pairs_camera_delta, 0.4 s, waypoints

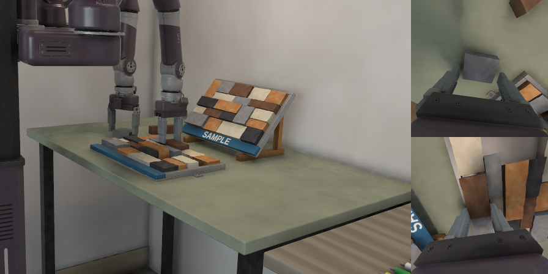R -115 4 1636, -5 97 22, -77 10 -63, 48. L -291 -28 1799, -5 98 21, 92 13 -38, 85. Base. Camera 413, 5 -98 -22

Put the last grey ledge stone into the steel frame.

R: position x=-1 y=+3 z=+0 rotation rx=-0.1 ry=+0.0 rz=-0.1 grip=-13 | L: position x=+0 y=+0 z=+0 | base forward=+0 left=+0 turn_left=+0.0
